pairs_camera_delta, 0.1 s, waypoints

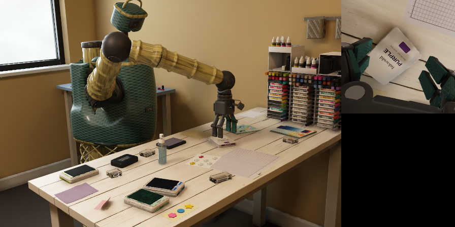R 237 84 1650, 3 97 23, -67 19 -72, 95. Base. Camera 542, -3 -97 -24

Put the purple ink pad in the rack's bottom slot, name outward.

position x=+0 y=+0 z=+1 rotation rx=-1.3 ry=-36.8 rz=-9.0 | base forward=+0 left=+0 turn_left=+0.0
